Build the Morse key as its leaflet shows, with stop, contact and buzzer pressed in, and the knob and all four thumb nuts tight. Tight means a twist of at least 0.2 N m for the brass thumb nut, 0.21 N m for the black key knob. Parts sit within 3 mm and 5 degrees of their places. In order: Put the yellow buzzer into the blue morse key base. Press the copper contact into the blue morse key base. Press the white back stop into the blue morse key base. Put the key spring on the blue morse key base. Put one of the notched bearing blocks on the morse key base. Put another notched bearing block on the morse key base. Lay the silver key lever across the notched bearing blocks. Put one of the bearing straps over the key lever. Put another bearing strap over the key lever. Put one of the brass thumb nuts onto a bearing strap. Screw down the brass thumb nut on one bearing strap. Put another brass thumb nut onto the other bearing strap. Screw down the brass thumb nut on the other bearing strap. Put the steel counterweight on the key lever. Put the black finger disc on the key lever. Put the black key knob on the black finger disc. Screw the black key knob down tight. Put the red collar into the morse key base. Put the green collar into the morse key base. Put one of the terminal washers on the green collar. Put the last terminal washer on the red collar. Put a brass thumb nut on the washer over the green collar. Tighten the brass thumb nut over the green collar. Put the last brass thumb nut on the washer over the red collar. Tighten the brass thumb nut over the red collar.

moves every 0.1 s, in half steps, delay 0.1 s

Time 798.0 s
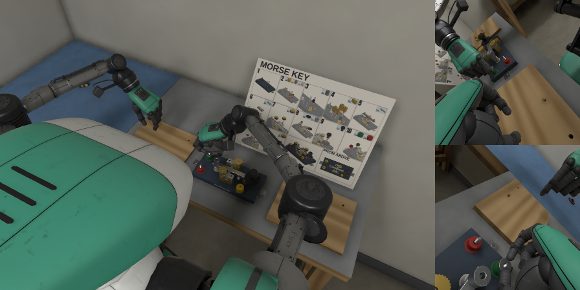C550 R495706411500600500405500530007t518531607i518561608m506545564r490542558l478541552e545644329 L445691430500600500414500550015t515475624i515432626m506457574r490460566l479461559e375635381

R499504498
R499504498
hold
R502504499
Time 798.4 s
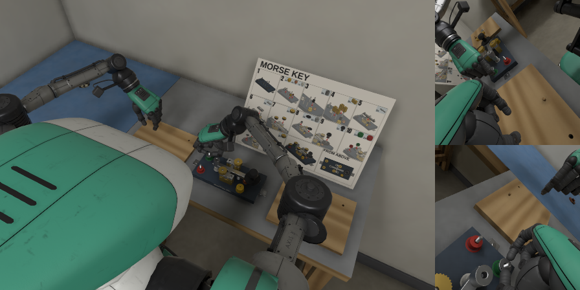C550 R495707411500600500405500530007t518531607i518561608m506545564r490542558l478541552e545645329 L445691430500600500414500550015t515475624i515432626m506457574r490460566l479461559e375635381

R502504499
R499504498
R499504498
R500504500
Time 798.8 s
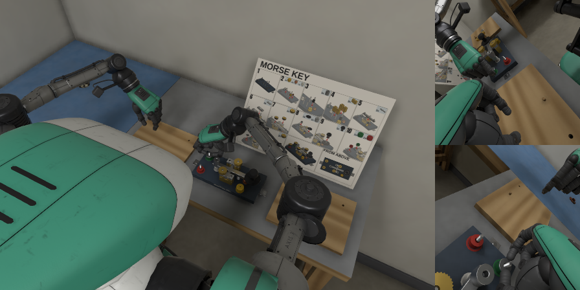C550 R495708411500600500405500530007t518531607i518562608m506545564r490542558l478541552e545645329 L445691430500600500414500550015t515475624i515432626m506457574r490460566l479461559e375635381

R500498500
hold
hold
hold
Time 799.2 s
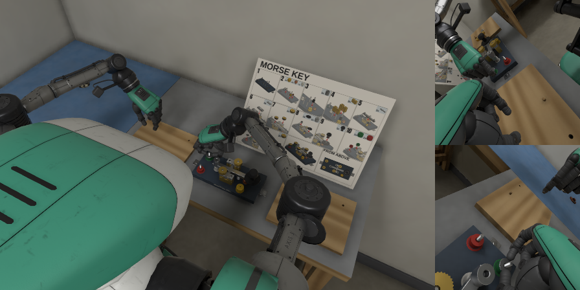C550 R495708411500600500405500530007t518531607i518562608m506545564r490542558l478541552e545645329 L445691430500600500414500550015t515475624i515432626m506457574r490460566l479461559e375635381

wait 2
R499498498t500502499i501498499
Rt499500500i500499500
Rt500499500i500501500
Rt500498500i499502500
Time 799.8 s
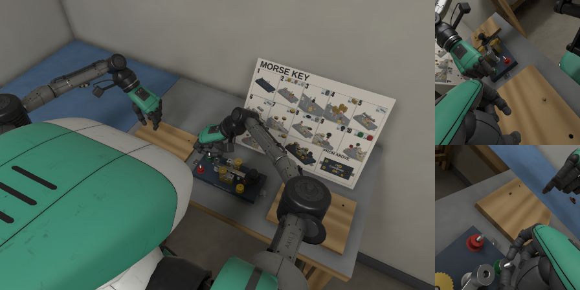C550 R495708410500600500405500530007t517531607i518562608m506545564r490542558l478541552e545645329 L445691430500600500414500550015t515475624i515432626m506457574r490460566l479461559e375635381

Rt500497500i499503500
Rt500493501i499508500m500499505r500500503l500499503
Rt500495500m500500506r500500504
Ri500504499m500500506r500499503
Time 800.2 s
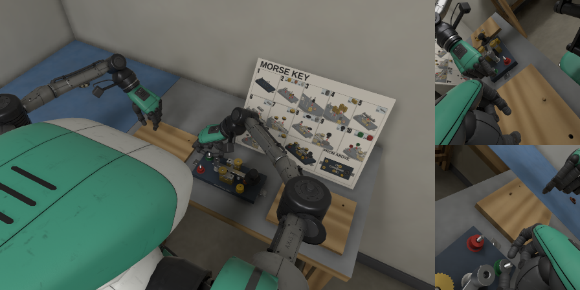C550 R495708410500600500405500530017t517524607i517569608m506544568r490542560l478540554e545645329 L445691430500600500414500550015t515475624i515432626m506457574r490460566l479461559e375635381

Rm500500505r500500502l500500502
Rm500499504r500500502
Rr500501503l500500502
Rr500500502
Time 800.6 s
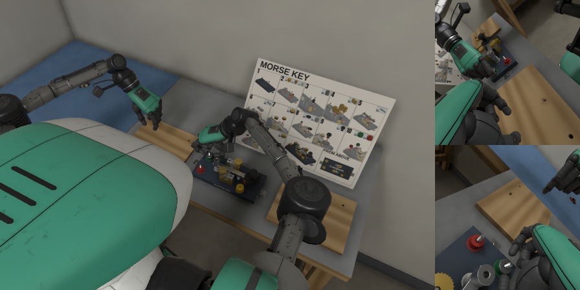C550 R495708410500600500405500530017t517524607i517570607m506543573r490541563l478540556e545645329 L445691430500600500414500550015t515475624i515432626m506457574r490460566l479461559e375635381

R502498499r500500502l500500502
R500494500
R500490500r500499501l501500501
R500484500r500499501l501499501
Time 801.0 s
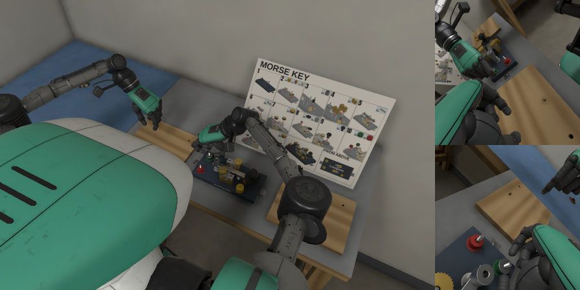C550 R495707410500600500405500530017t517524607i517570607m506543574r490541565l478540558e545645329 L445691430500600500414500550015t515475624i515432626m506457574r490460566l479461559e375635381

R500478500
R500472500
R500464500
R500456500
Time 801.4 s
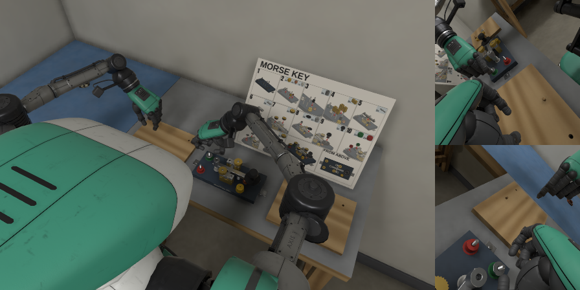C550 R495701411500600500405500530017t517524607i517570607m506543574r490540566l479539559e546642329 L445691430500600500414500550015t515475624i515432626m506457574r490460566l479461559e375635381

R504450498
R510448493
R523454484500506500500e533472481
R543470471500518500500
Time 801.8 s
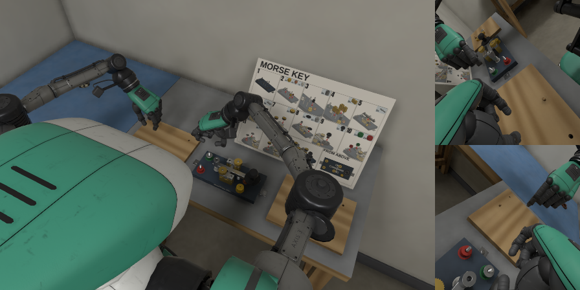C550 R497690409500600500405500532017t517524607i517570607m506543574r490540566l479539559e551637327 L445691430500600500414500550015t515475624i515432626m506457574r490460566l479461559e375635381

R558484463500528500500
R565496460498532501500
R567498459498532501500e560486438
R567500459498532501500
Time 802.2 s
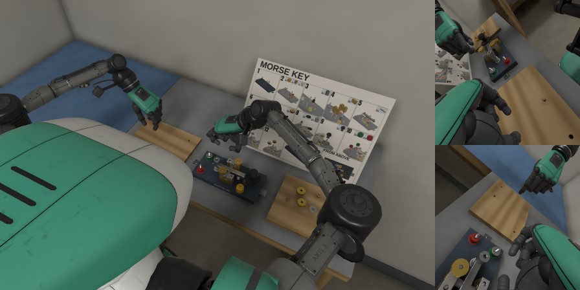C550 R511688401500600500415500552017t517524607i517570607m506543574r490540566l479539559e565634314 L445691430500600500414500550015t515475624i515432626m506457574r490460566l479461559e375635381

R566500457500532500500
R565498455500534500500
R567500454500534500500
R567502454498532501500e532484432
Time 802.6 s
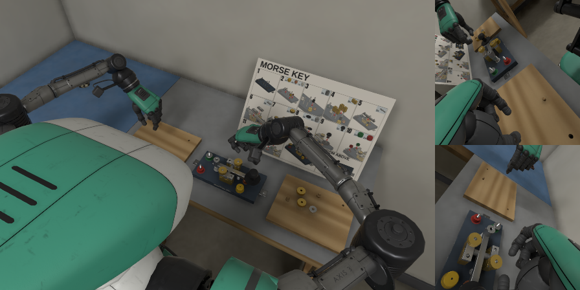C550 R525688392500600501431499572017t517524607i517570607m506543574r490540566l479539559e575632298 L445691430500600500414500550015t515475624i515432626m506457574r490460566l479461559e375635381

R567502456497532499500
R570500457499532498500
R570498457500532500500
R566496457500532500500
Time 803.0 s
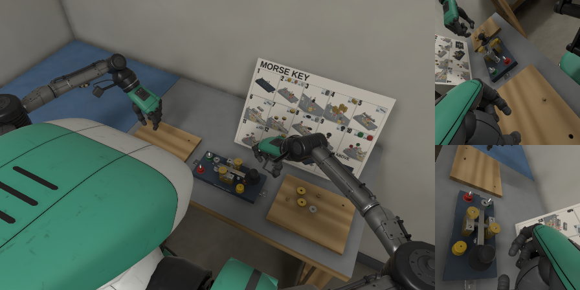C550 R540689382500600500450500587017t517524607i517570607m506543574r490540566l479539559e580630283 L445691430500600500414500550015t515475624i515432626m506457574r490460566l479461559e375635381

R563498456500532500500
R565502455497532499500
R566502457497532499500
R566500457500532500500e499492442
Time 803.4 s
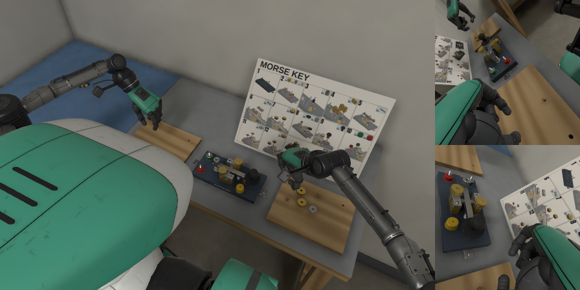C550 R555689373500600500473500596017t517524607i517570607m506543574r490540566l479539559e582630269 L445691430500600500414500550015t515475624i515432626m506457574r490460566l479461559e375635381

R564506458500532500500
R559516461499530498500
R549532468499524498500
R535540477
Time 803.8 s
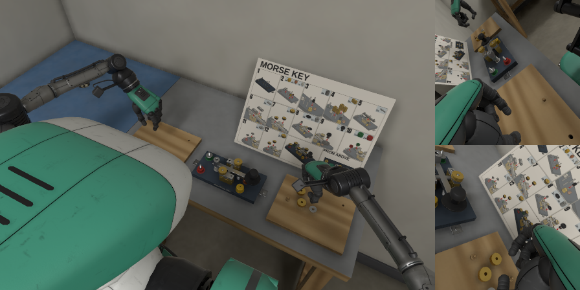C550 R567692365500600500495500600017t517524607i517570607m506543574r490540566l479539559e581630258 L445691430500600500414500550015t515475624i515432626m506457574r490460566l479461559e375635381

R524544481
R519544484
R514538488500500500500
R512534492
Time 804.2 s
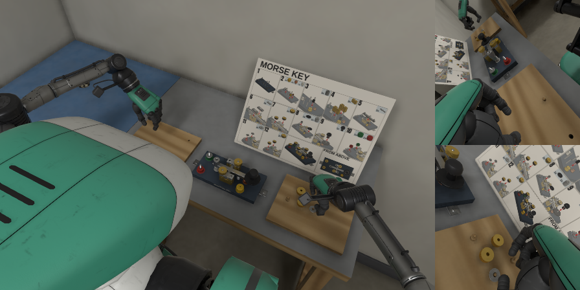C550 R572701361500600500496500600017t517524607i517570607m506543574r490540566l479539559e581632256 L445691430500600500414500550015t515475624i515432626m506457574r490460566l479461559e375635381

R506530495
R501524497
R498516501
R498508501
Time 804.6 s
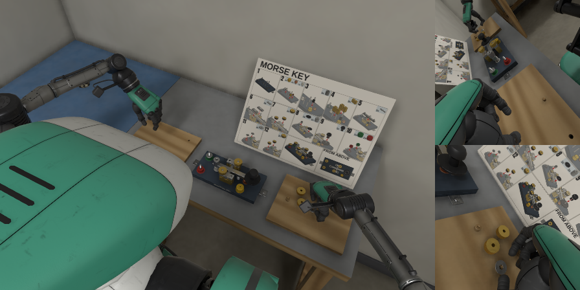C550 R573707361500600500495500600017t517524607i517570607m506543574r490540566l479539559e581633257 L445691430500600500414500550015t515475624i515432626m506457574r490460566l479461559e375635381

R500504500
hold
hold
R500498500
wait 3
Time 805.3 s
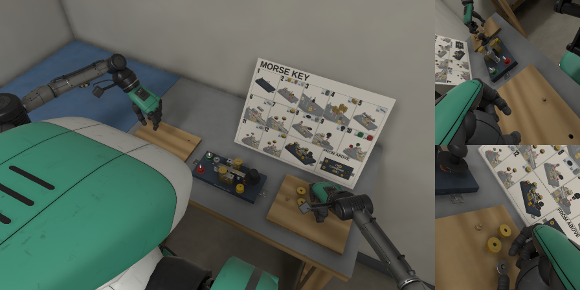C550 R573708361500600500495500600017t517524607i517570607m506543574r490540566l479539559e581633257 L445691430500600500414500550015t515475624i515432626m506457574r490460566l479461559e375635381

R500502500
R500504500
R499506498
R497506499
R498506501
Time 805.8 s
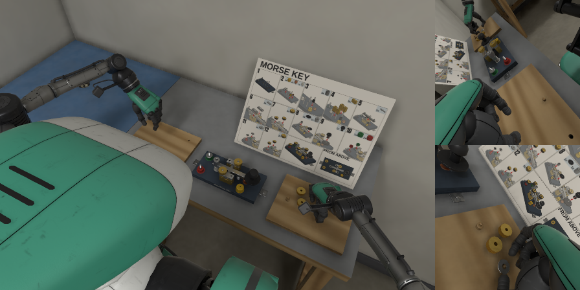C550 R572709361500600500496500600017t517524607i517570607m506543574r490540566l479539559e581633257 L445691430500600500414500550015t515475624i515432626m506457574r490460566l479461559e375635381

R500506500
R500506500
R500506500
R500504500
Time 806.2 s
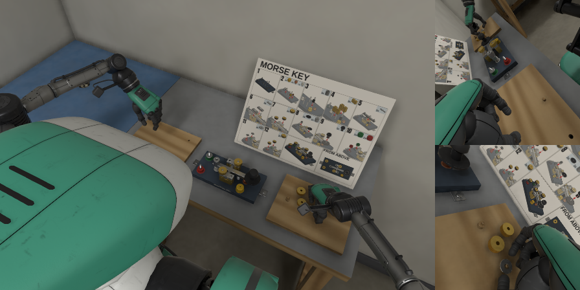C550 R572710361500600500495500600017t517524607i517570607m506543574r490540566l479539559e581634257 L445691430500600500414500550015t515475624i515432626m506457574r490460566l479461559e375635381

R500502500
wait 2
Rt500503499i500498500
Rt500505499i500495500
Rt500505500
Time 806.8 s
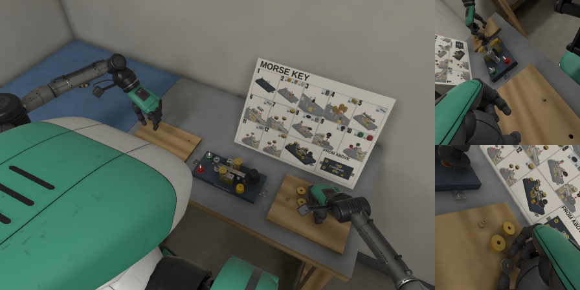C550 R572710361500600500495500600014t517526606i517567607m506543574r490540566l479539559e581634258 L445691430500600500414500550015t515475624i515432626m506457574r490460566l479461559e375635381

Ri500495500
Ri500495500
Rt500501500i500495500
Rt500502500i500495500
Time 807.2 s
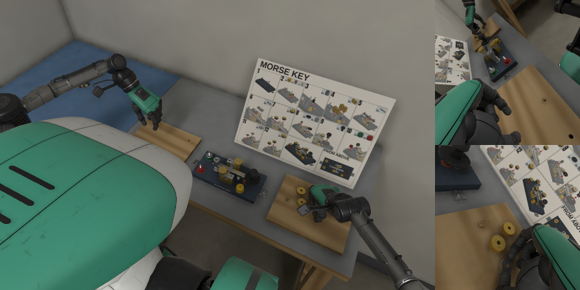C550 R572710361500600500495500600008t517529607i518562608m506543574r490540566l479539559e581634258 L445691430500600500414500550015t515475624i515432626m506457574r490460566l479461559e375635381

R500500500t500500499i500499499
Rt500502498i500498498m500500499r500500498l500500499
Rt501503498m500500497r500500497l501500497
Rt501504499i501496499
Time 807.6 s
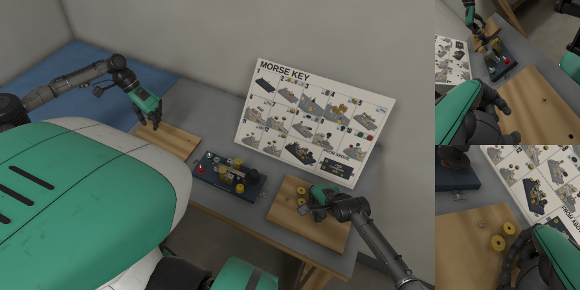C550 R572710361500600500495500600007t518530606i518561607m506543572r490540564l479539558e581634258 L445691430500600500414500550015t515475624i515432626m506457574r490460566l479461559e375635381

Rm500500497r500500497l501500497
Rm500500497r500500497
Rm500500497l500500498
Rm500500497r500501497l500501498
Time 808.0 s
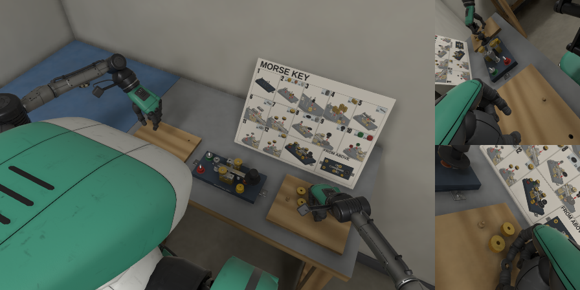C550 R572710361500600500495500600006t518531606i518561608m506543568r490540561l479539555e581634258 L445691430500600500414500550015t515475624i515432626m506457574r490460566l479461559e375635381

hold
R500500500m500501498r500501498l500501499
R500498500
R500496500
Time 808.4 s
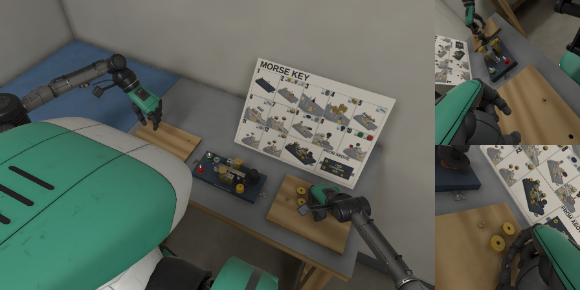C550 R572710361500600500495500600007t518531607i518561608m506544566r490541558l479541553e581634258 L445691430500600500414500550015t515475624i515432626m506457574r490460566l479461559e375635381

R500494500m500501499r500501499l500501499
R502492499
R502492499
R500494500
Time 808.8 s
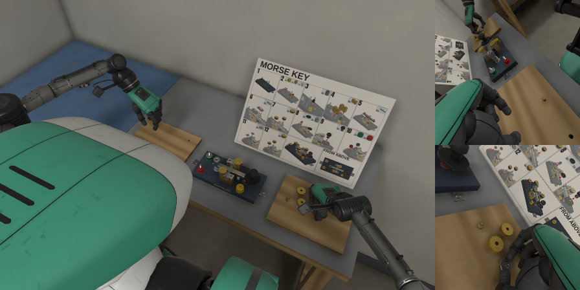C550 R573709361500600500495500600007t518531606i518561608m506545565r490542558l478542552e581633257 L445691430500600500414500550015t515475624i515432626m506457574r490460566l479461559e375635381

R499496498
hold
R500498500
hold
hold
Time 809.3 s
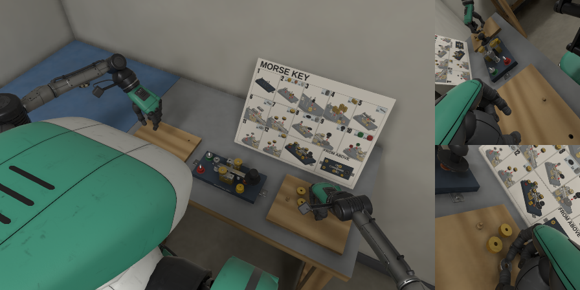C550 R573708361500600500495500600007t518531606i518561608m506545565r490542558l478542552e581633257 L445691430500600500414500550015t515475624i515432626m506457574r490460566l479461559e375635381

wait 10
R500496500t499501499i501495497
R500494500
R500488500
R500484500
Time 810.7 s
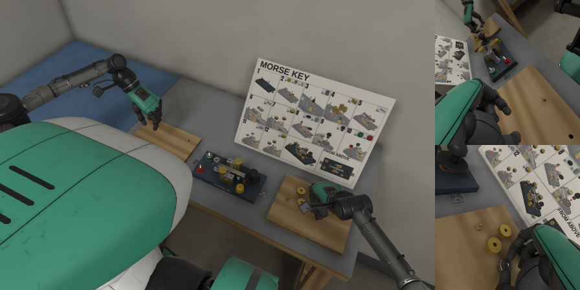C550 R573707361500600500495500600007t518531607i519561608m506545565r490542558l478542552e581633257 L445691430500600500414500550015t515475624i515432626m506457574r490460566l479461559e375635381

R500478500
R500472500
R500466500
R500462500
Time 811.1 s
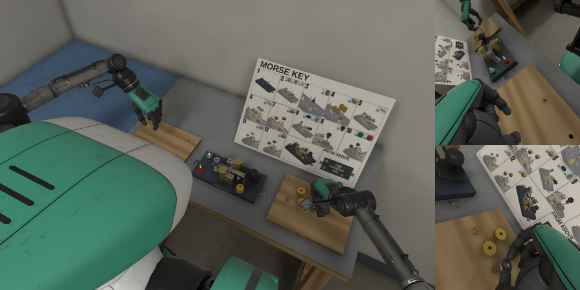C550 R573701361500600500496500600007t518531607i519561608m506545565r490542558l478542552e581632255 L445691430500600500414500550015t515475624i515432626m506457574r490460566l479461559e375635381

R501458502498496501500
R496454505500494500500
R483454511500490500500
R468458517500484500500
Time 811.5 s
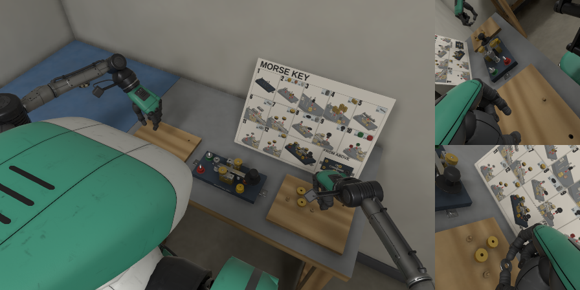C550 R571692362500600500491500600007t518531607i519561608m506545565r490542558l478542552e581631255 L445691430500600500414500550015t515475624i515432626m506457574r490460566l479461559e375635381

R454470524500482500500e506488529
R443482529498482501500
R438490532498480501500
R433492532500480500500
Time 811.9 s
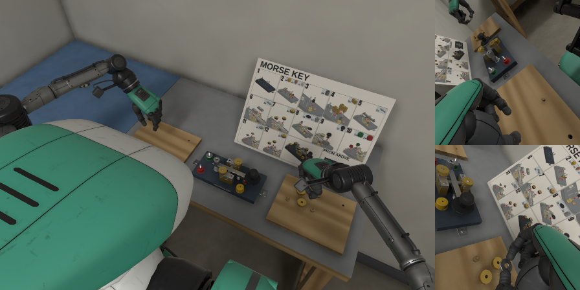C550 R560687368500600499477501597007t518531607i519561608m506545565r490542558l478542552e582629263 L445691430500600500414500550015t515475624i515432626m506457574r490460566l479461559e374635381

R434496529501480502500
R434498529501480502500
R436500529500480500500
R436500529500480500500
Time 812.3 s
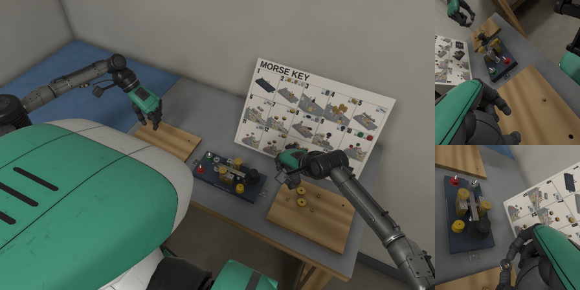C550 R545687374500600499462501593007t518531607i519561608m506545565r490542558l478542552e582629273 L445691430500600500414500550015t515475624i515432626m506457574r490460566l479461559e375635381

R434500529501480502500
R431502529501480502500
R432500526500480500500e487496554
R432498526502480499500
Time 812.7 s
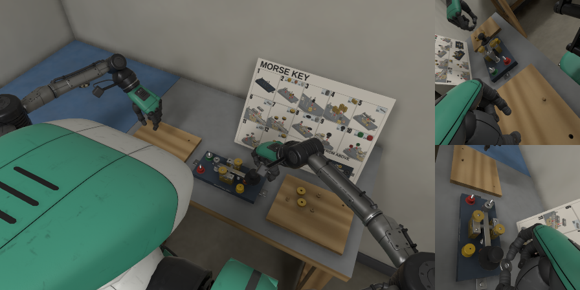C550 R531687380500600499449501586007t518531607i519561608m506545565r490542558l478542552e580629285 L445691430499600500414500550015t515475624i515432626m506457574r490460566l479461559e375635381

R430498525503480501500
R431504524500480500500
R433498528500480500500e479498556
R436500529501480502500
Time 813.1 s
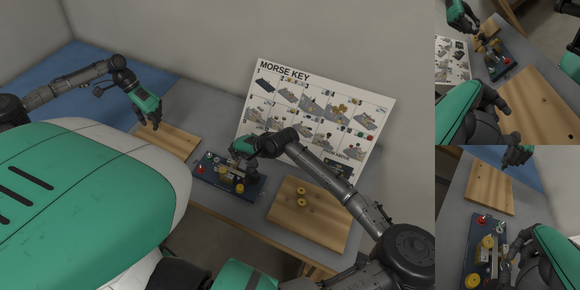C550 R516687386500600499436501577007t518531607i519561608m506545565r490542558l478542552e575629297 L445691430500600500414500550015t515475624i515432626m506457574r490460566l479461559e375635381

R434500529501480502500
R431498529500482500500
R433500528502484499500
R435502527502486499500e465500550
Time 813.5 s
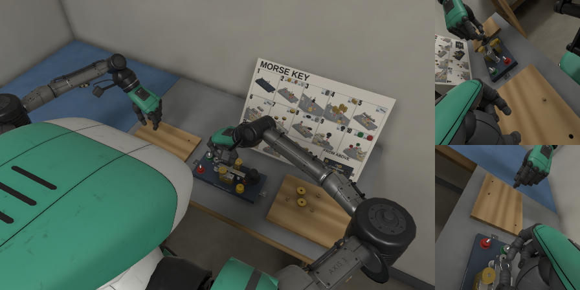C550 R501687392500600499426501567007t518531607i519561608m506545565r490542558l478542552e568631310 L445691430500600500414500550015t515475624i515432626m506457574r490460566l479461559e375635381

R440504524
R446508521
R461522516
R476534510501500502500
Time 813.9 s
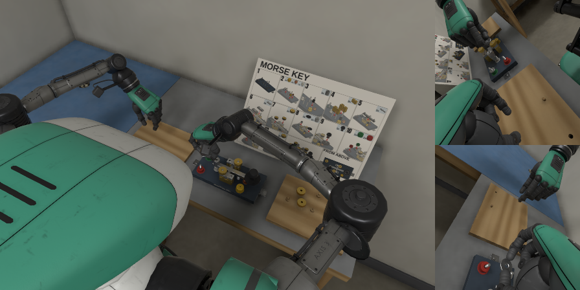C550 R490690397501600499424501565007t518531607i519561608m506545565r490542558l478542552e561631318 L445691430500600500414500550015t515475624i515432626m506457574r490460566l479461559e375635381

R488540504
R498538501
R502534499e496508502
R500528500
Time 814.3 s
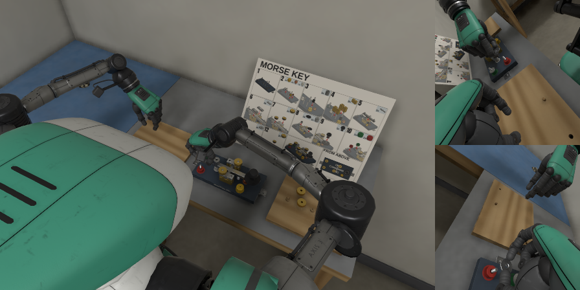C550 R488698398500600499424500565007t518531607i519561608m506545565r490542558l478542552e560635319 L445691430499600500414500550015t515475624i515432626m506457574r490460566l479461559e375635381

R500520500
R500516500
R500510500
R500506500
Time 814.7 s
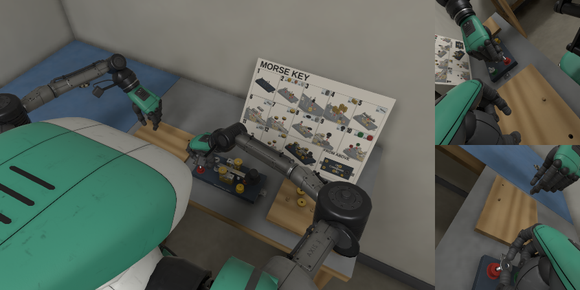C550 R488702398500600500424500565007t518531607i519561608m506545565r490542558l478542552e559637319 L445691430500600500414500550015t515475624i515432626m506457574r490460566l479461559e375635381

hold
hold
R502500499
hold
hold
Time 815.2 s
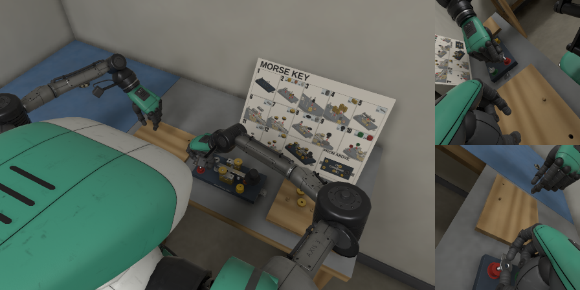C550 R488703398500600500424500565007t518531607i519561608m506545565r490542558l478542552e559637319 L445691430500600500414500550015t515475624i515432626m506457574r490460566l479461559e375635381

R499502498
hold
R499504498
R500504500
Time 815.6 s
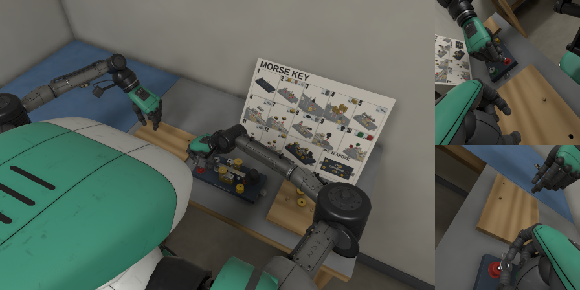C550 R488703398500600500424500565007t518531607i519561608m506545565r490542558l478542552e559637319 L445691430500600500414500550015t515475624i515432626m506457574r490460566l479461559e375635381

R500504500
R500504500
R500506500
R500506500
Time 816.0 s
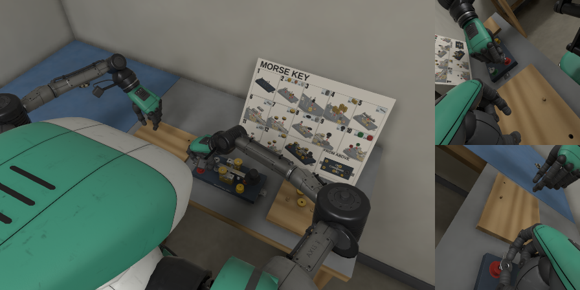C550 R488704398500600500424500565007t518531607i519561608m506545565r490542558l478542552e559638319 L445691430500600500414500550015t515475624i515432626m506457574r490460566l479461559e375635381

R500504500
R500504500
R500504500
R500504500
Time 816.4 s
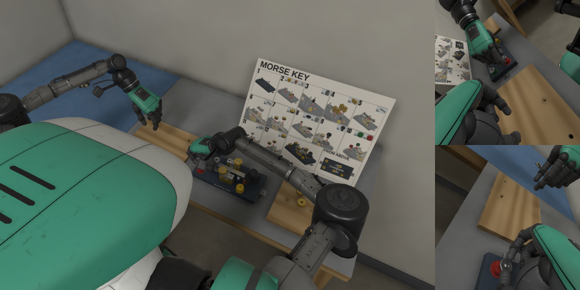C550 R488705398500600500424500565007t518531607i519561608m506545565r490542558l478542552e559639319 L445691430500600500414500550015t515475624i515432626m506457574r490460566l479461559e375635381

R500504500
R500506500
R500506500
R502504499
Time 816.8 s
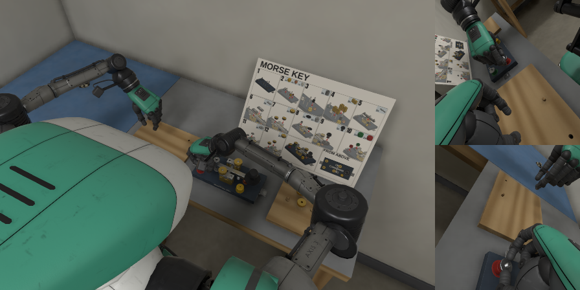C550 R488707398500600500424500565007t518531607i519561608m506545565r490542558l478542552e558639320 L445691430500600500414500550015t515475624i515432626m506457574r490460566l479461559e375635381

R502504499
R500506500
R500506500
R500504500
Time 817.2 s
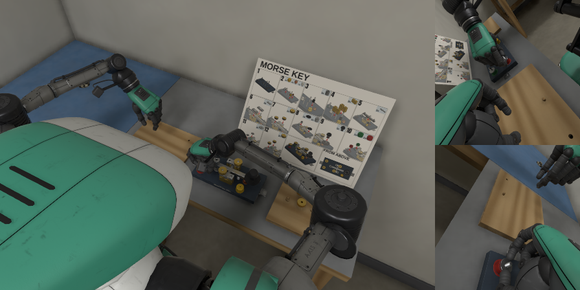C550 R488708398500600500424500565007t518531607i519561608m506545565r490542558l478542552e558640320 L445691430500600500414500550015t515475624i515432626m506457574r490460566l479461559e375635381

R501504497
R501506497
hold
R500498500
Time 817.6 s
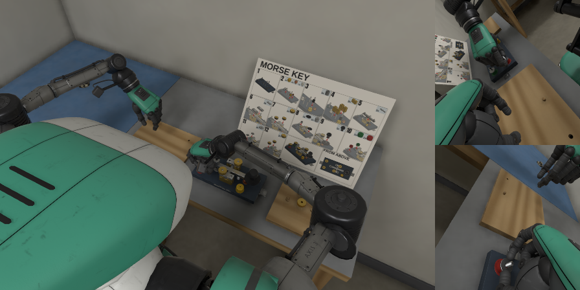C550 R488708398500600500424500565007t518531607i519561607m506545565r490542558l478542552e558640319 L445691430500600500414500550015t515475624i515432626m506457574r490460566l479461559e375635381

hold
hold
hold
hold
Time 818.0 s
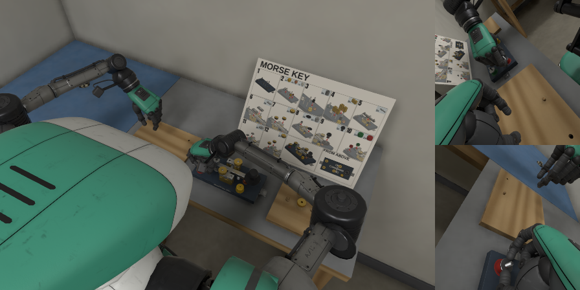C550 R488708398500600500424500565007t518531607i519561608m506545565r490542558l478542552e558640319 L445691430500600500414500550015t515475624i515432626m506457574r490460566l479461559e375635381

hold
hold
Rt500501500i500497499
Rt500501500i500499500
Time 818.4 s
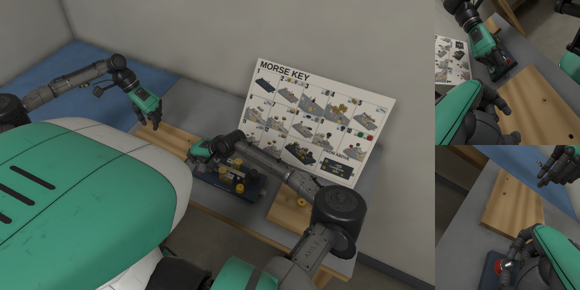C550 R488708398500600500424500565007t518531607i519561608m506545565r490542558l478542552e558640319 L445691430500600500414500550015t515475624i515432626m506457574r490460566l479461559e375635381

Rt500499500i500501500
Rt500498500i500502500
Rt500497501i500503500
Rt499495500i499506500m500499502r500500502l500499502
